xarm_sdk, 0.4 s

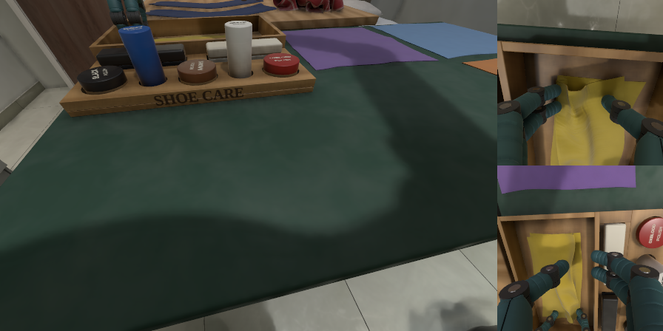R 576 -101 906, 9 0 -100, -100 0 -9, 27, tips 0 -22 146, 12 21 147, -12 21 147. L 627 93 826, -1 0 -100, 100 1 -1, 49, tips 0 35 145, 12 -31 146, -12 -31 146. Base. Head -12 48. Camera 176 -16 933, 65 -14 -74, -21 -98 0
right.set_servo_cartesian([575.6, -101.3, 905.9, -174.7, 0.1, -89.9])
right.set_gripper_position(179)
right.move_thumb(0.0, -22.3, 145.5)
right.move_index(11.5, 21.4, 146.6)
right.move_middle(-11.5, 21.4, 146.8)
left.set_servo_cartesian([626.7, 93.5, 825.8, -179.6, -0.1, 90.6])
left.set_gripper_position(330)
left.move_thumb(0.0, 35.2, 145.2)
left.move_index(11.5, -31.0, 146.0)
left.move_middle(-11.5, -30.8, 146.1)
base.move(0.0, 0.0, 0.0)
head.move(-12.0, 48.1)

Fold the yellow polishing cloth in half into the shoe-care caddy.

right.set_servo_cartesian([576.4, -101.3, 905.7, -174.6, 0.1, -89.9])
right.set_gripper_position(176)
right.move_thumb(0.0, -22.6, 145.7)
right.move_index(11.5, 21.5, 146.5)
right.move_middle(-11.5, 21.6, 146.4)
left.set_servo_cartesian([626.7, 93.6, 822.4, -179.5, -0.1, 90.6])
left.set_gripper_position(483)
left.move_thumb(0.0, 58.3, 145.5)
left.move_index(11.5, -31.8, 146.4)
left.move_middle(-11.5, -30.3, 145.9)
base.move(0.0, -0.1, 0.0)
